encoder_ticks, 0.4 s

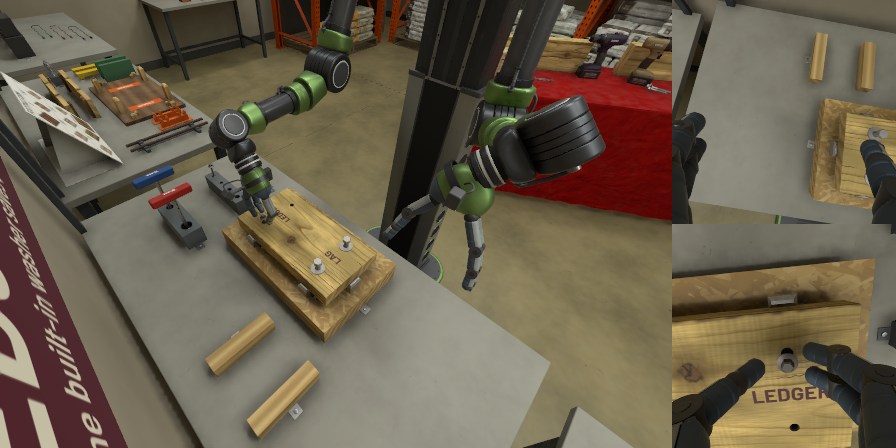R joints -5 16 74 40 -87 94, 560 -110 942, 0 0 -100, 0 -100 0, 32, tips 0 -25 145, 12 24 146, -12 25 146. L joints 28 1 121 50 -107 79, 509 328 1132, 47 4 -88, 9 -100 0, 126, tips 0 75 145, 12 -73 147, -12 -74 147. Torso joints 812. Base. Camera 834 429 1525, -49 -47 -73, -71 71 2
1994,2227,2893,2503,1058,3113,32,0,-25,145,12,24,146,-12,25,146,2368,2065,3420,2619,832,2941,126,0,75,145,12,-73,147,-12,-74,147,812,0,0,2048

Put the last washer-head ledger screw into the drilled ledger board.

1997,2223,2925,2503,1036,3131,32,0,-25,145,12,25,147,-12,24,146,2368,2064,3421,2620,832,2941,126,0,75,145,12,-74,146,-12,-74,147,812,0,0,2048
